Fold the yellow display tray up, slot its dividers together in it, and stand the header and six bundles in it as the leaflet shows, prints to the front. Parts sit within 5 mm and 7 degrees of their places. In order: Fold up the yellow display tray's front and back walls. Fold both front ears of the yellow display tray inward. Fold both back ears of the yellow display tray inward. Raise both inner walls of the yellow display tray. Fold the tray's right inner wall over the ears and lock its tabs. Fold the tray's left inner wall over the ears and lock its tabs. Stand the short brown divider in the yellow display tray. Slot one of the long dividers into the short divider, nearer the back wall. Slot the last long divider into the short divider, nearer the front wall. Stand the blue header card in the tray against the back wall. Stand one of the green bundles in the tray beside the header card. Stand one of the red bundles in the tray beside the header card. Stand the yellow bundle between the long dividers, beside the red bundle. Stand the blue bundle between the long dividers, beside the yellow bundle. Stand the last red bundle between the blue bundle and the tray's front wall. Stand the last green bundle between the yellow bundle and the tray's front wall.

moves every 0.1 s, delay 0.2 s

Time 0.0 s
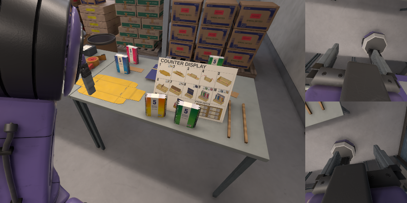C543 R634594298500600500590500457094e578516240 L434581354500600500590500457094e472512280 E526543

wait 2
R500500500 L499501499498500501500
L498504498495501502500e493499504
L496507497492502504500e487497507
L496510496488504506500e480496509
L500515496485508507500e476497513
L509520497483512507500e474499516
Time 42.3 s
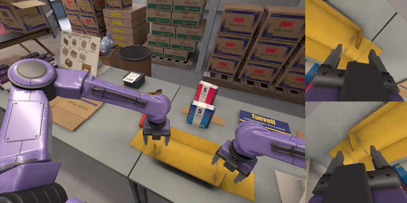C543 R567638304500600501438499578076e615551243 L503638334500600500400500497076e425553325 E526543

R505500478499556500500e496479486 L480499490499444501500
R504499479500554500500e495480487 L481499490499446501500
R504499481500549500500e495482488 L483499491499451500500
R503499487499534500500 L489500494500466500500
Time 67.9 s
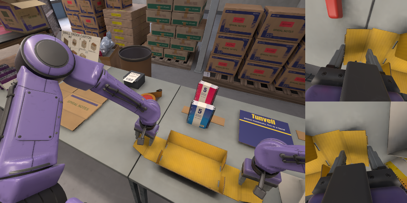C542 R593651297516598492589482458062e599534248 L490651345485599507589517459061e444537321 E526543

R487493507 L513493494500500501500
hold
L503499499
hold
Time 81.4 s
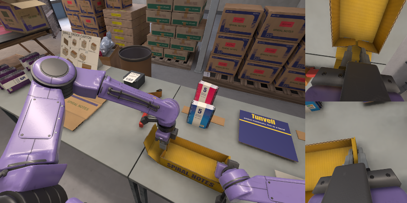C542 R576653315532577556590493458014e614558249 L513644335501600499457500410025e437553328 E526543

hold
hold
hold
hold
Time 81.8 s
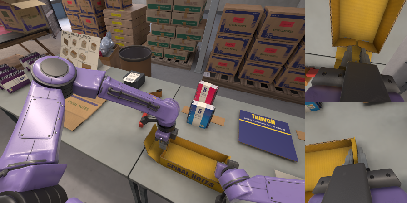C542 R576653315532576556590493458014e614558249 L513644335501600499457500410024e437553328 E526543

hold
R501503500499501498509
R501506500
R502509500
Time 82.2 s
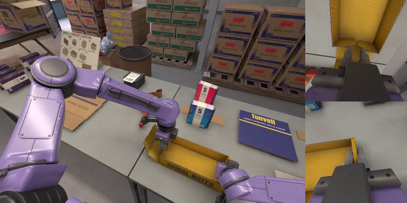C542 R576653315532576556590492458014e614558249 L513644335501600499457500410024e437553328 E526543

R501510500500500499509
R501512500
R501514500500500499509
hold
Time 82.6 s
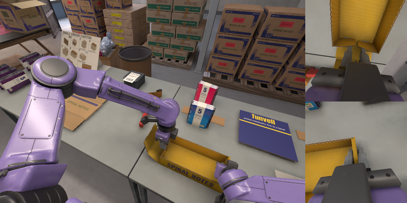C542 R576654315533576555590491458016e614559251 L513645335501600500457500410024e437553328 E526543

R501512501
R500511501502499501509 L500502501500499501500
R499511502504499503500 L499502501501499502500
L499497501
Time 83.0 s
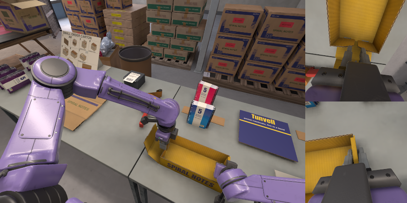C542 R577655315533577554590491457017e614560251 L513645335501600500457500410025e438553329 E526543

L499491501
L500483501
L500479502
L501483501
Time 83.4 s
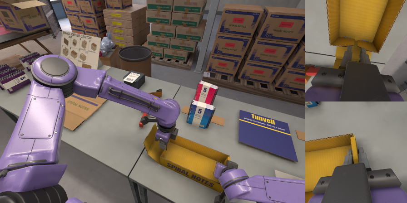C542 R576656315530578554590495458018e615560250 L513644335500600501457501410025e438552328 E526543

hold
hold
hold
hold
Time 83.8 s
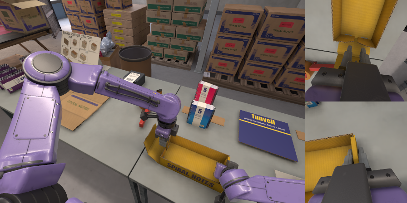C542 R576656315530578555590495458018e615560250 L512638335500600501458501409025e437549327 E526543

hold
hold
L501501503
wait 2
L501501502
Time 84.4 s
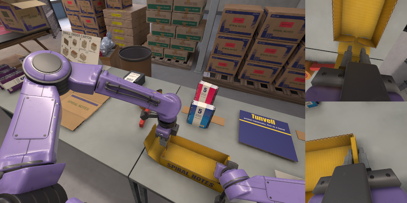C542 R576656315530578555590495458018e615560250 L513638335500600501458501409025e437548327 E526543

hold
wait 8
R502507501
R502505501502500497500
R502502501502500496500
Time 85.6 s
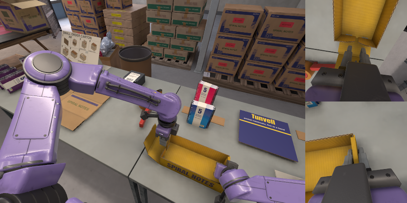C542 R576656315530578555590495458018e615560250 L513638336500600501457501409025e437549327 E526543

R502500501502500495500
R502498501502500495500
R502497501501500496500
R501497501
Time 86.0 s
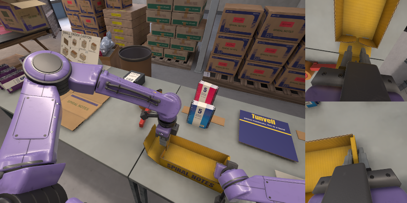C542 R576655314531578554590493458018e614559250 L513638335500600501458500409025e437548326 E526543

hold
hold
hold
hold
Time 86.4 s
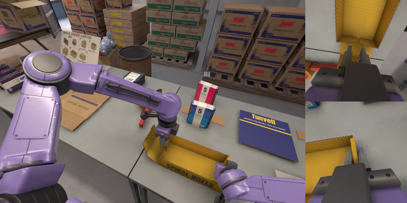C543 R576654315534576555590491458017e613559251 L513638335500600501458500409025e437548326 E526543

hold
hold
R500499499
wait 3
R500499500500500500490
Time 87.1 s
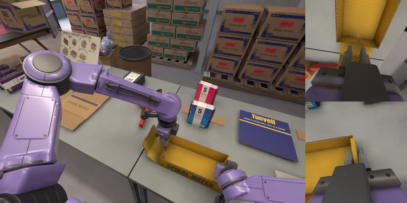C543 R576654314534576555590491458017e613559251 L512638335500600501458500409025e437548326 E526543

R500498500
R501498500500500499492
R502499500500501498493
R502500500500501498493
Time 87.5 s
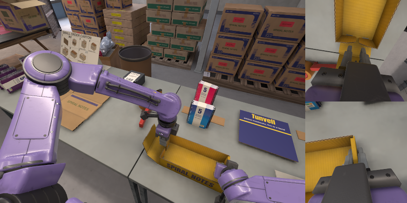C543 R576653314532577555590492458015e614558250 L512638335500600501458500409025e437548326 E526543

R502501500499501498493
hold
hold
hold
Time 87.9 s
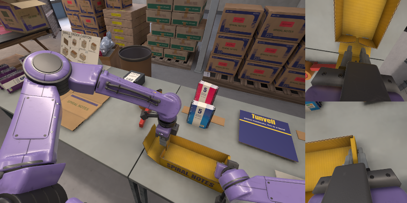C542 R576653314532577556590493458014e614558249 L513638335500600501458500409025e437548326 E526543

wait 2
R502503500499501497509
R503506500
R502508500
R501508500500500499509
R501508499
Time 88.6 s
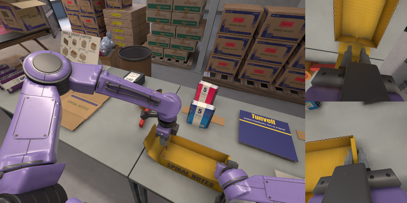C543 R576654314533577555590491458016e613558250 L512638335500600501458500409025e437548326 E526543

R501511499500500499500
R501511499500500499509
hold
R500509500503500501500
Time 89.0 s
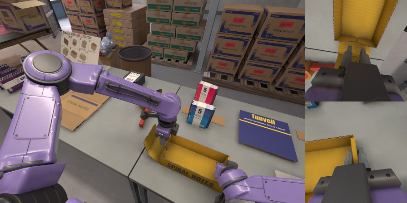C542 R577655315533577555590491458017e614559251 L513638336500600501458501409025e437549327 E526543

R499510501504500502500
R499509501504500502500
hold
R500509501
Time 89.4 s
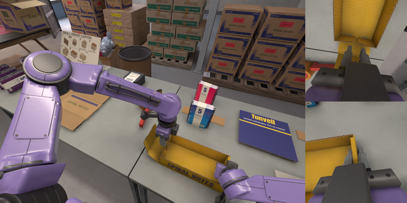C542 R576656315531578555590494458017e614559251 L513638336500600501458501409025e437549327 E526543

hold
hold
hold
hold
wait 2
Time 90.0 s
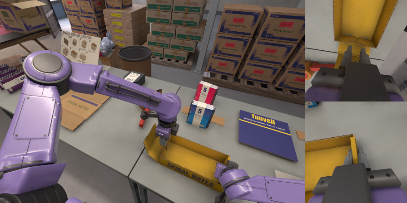C542 R576656315529578555591496458016e615560250 L513638336500600501458501409025e437549327 E526543

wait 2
R501509501503500498511 L499485502500497500538e495495497
L498471503500491500500e492488493
L495469504500475501500e493481489
L492479505501457502500e498478488
R501509500 L489490507501444502500
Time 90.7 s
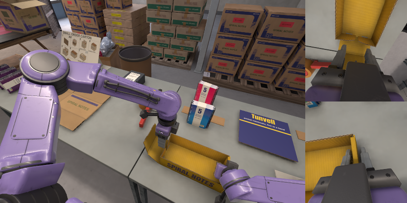C542 R576656315529578555591496458027e615560250 L512634336500600501460501408063e435547326 E526543

L488495508502439502500
L487496508502438502500e505476485
L486496508503438502500e506476485
L486497509504437501500e507477484
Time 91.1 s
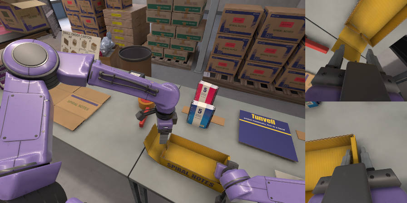C542 R576656315529578555591496458027e615559250 L509628337497600501514502401063e435539322 E526543

L484498511504440501500e505478484
L475498518502453499500e491487487
L464498526500470498500e472499492
L454502534498485496500e456511497
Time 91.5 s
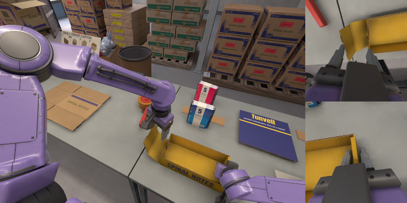C542 R576656315529578555591496458027e615560250 L504627340495600502576506435063e437532316 E526543

L452509536498494494500e452520500
L466523531501498492500e462524504
L485534523505499489500e473524506
L504533513509499484500e474524504
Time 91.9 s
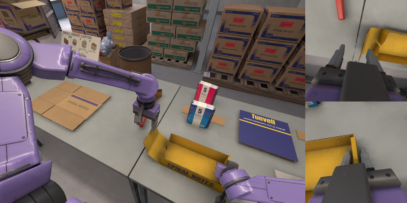C542 R576656315529578555591496458027e615559250 L493627348498600501590503457063e426533315 E526543

L516524506511498477500e468523498
L523513500513497472500e463522492
L526506496513495469500e465522490
L530502492513494469500e469520490
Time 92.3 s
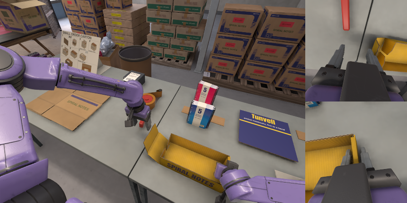C542 R576656315529579555591496459027e615559249 L488637355515599508591490459063e416541316 E526543

L532499488512493469500e472524492
L533499485509494472500
L532500483507495475500
L531502484505495480500
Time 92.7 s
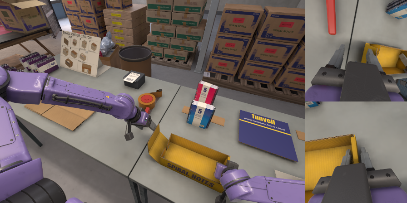C542 R576656315529578555591496459027e615559250 L497638353545586525586466462063e405548313 E526543

L528503487504495483500
L520502492
hold
hold
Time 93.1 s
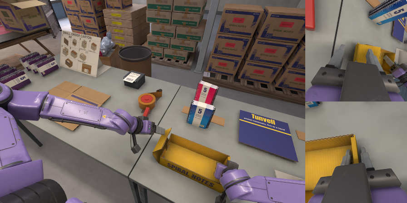C542 R576656315529578555591496459027e615559250 L506639348563570534578448464063e399562313 E526543

L503500500500500499500
hold
hold
hold
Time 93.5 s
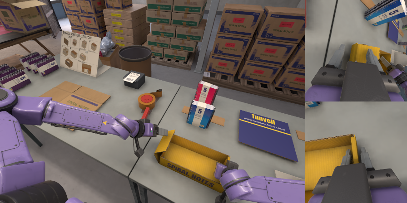C542 R576656315529578555591496459027e615559250 L509639347566567535575444465063e399566314 E526543

hold
hold
L510504496501499498497
L520506492502498496500
L526509489504498499497
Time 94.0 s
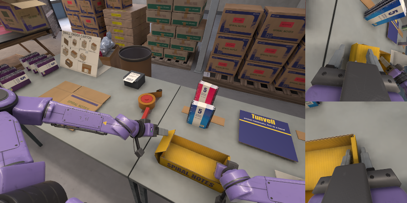C542 R576656315529578555591496459027e615559250 L509639347566566535575444465063e399566314 E526543

L526510489505499504500
L522512490507500511497
L517513492508500516500
L511515495510500521497
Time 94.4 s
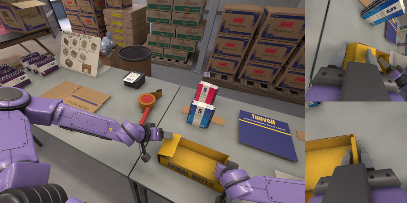C542 R576656315529578555591496459027e615559250 L516641344566564539575445465057e405569319 E526543

L507515497511500523500
L504515499510500522497
L502513500509500519500
L501512501507500516497
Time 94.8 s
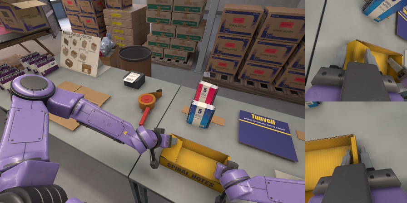C542 R576656315529578555591496459027e615559250 L520645342552572547585465460051e420564327 E526543

L500510502506500513500
L499509502505500511497
L498508502504500509500
L498507502503500507497
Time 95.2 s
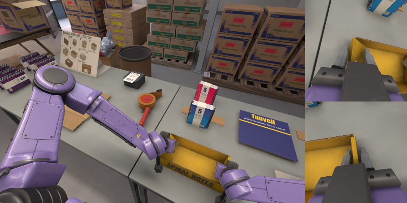C542 R576656315529578555591496458027e615559250 L521649342537576553589486458045e433560330 E526543

L498506502502500506500
L498505503502500506497
L498504503502500505500
L498504503502500505497
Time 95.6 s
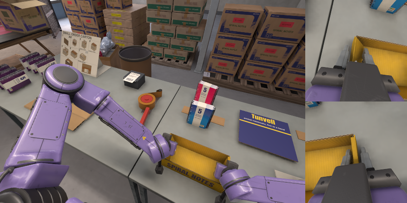C542 R576656315529578555591496458027e615559250 L520651342531577557590496457039e439559331 E526543

L497504503502500504500
L497504503502500504497
L497504503
L497504504501500504497
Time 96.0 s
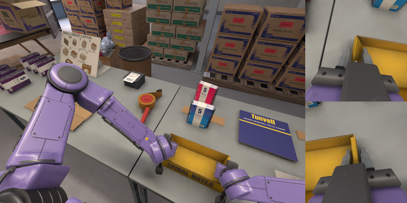C542 R576656315529578555591496458027e615560250 L519652342527577558590501457034e441558331 E526543

L496505504501499504500
L496505504502499504497
L497505504502499504500
L498504504501500503497
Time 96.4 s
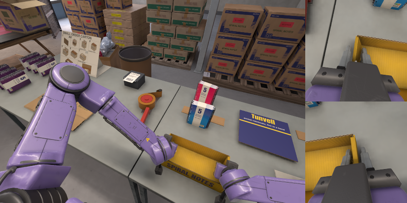C542 R576656315529578555591496458027e614560250 L519652343524577559590505457030e443558331 E526543

hold
L498503503500500501497
hold
L499502503500499501497
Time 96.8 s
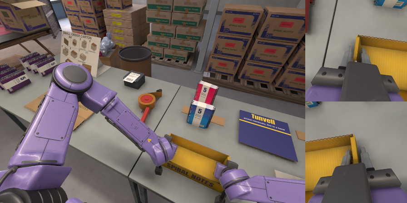C542 R576656315529578555591496458027e614560250 L518653343522577560590508457026e444558331 E526543

L499502503
L499502503500499501497
hold
L499502503501500500497
